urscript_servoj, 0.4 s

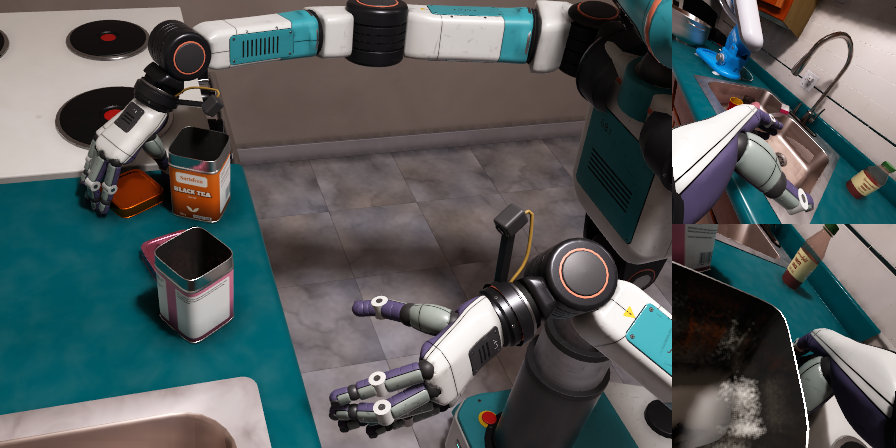R joints 93 19 -78 37 89 -58 -16, 782 -155 15, 0 0 -100, 86 50 0, 93, tips 15 -10 122, 21 104 119, 4 105 123, -13 106 120, -28 101 99. L joints 50 72 -29 125 27 -67 136, 598 333 192, 83 -43 -34, -46 -89 0, 93, tips 15 10 122, 21 -104 119, 4 -105 123, -13 -106 120, -28 -101 99. Torso joints 321. Camera 775 743 741, -25 -71 -66, -96 26 9
servoj([1.6259, 0.3402, -1.3633, 0.6431, 1.5527, -1.0170, -0.2783]) # right
rq_move(0) # right
set_thumb([0.015, -0.010, 0.122]) # right
set_index([0.021, 0.104, 0.119]) # right
set_middle([0.004, 0.105, 0.123]) # right
set_ring([-0.013, 0.106, 0.120]) # right
set_little([-0.028, 0.101, 0.099]) # right
servoj([0.8694, 1.2493, -0.5025, 2.1876, 0.4651, -1.1746, 2.3803]) # left
rq_move(0) # left
set_thumb([0.015, 0.010, 0.122]) # left
set_index([0.021, -0.104, 0.119]) # left
set_middle([0.004, -0.105, 0.123]) # left
set_ring([-0.013, -0.106, 0.120]) # left
set_little([-0.028, -0.101, 0.099]) # left
set_torso([0.321])

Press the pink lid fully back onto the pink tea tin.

servoj([1.6307, 0.3434, -1.3628, 0.6491, 1.5504, -1.0221, -0.2719]) # right
set_middle([0.004, 0.104, 0.123]) # right
set_little([-0.028, 0.101, 0.098]) # right
servoj([0.8690, 1.2483, -0.5033, 2.1880, 0.4629, -1.1753, 2.3807]) # left
set_index([0.021, -0.103, 0.119]) # left
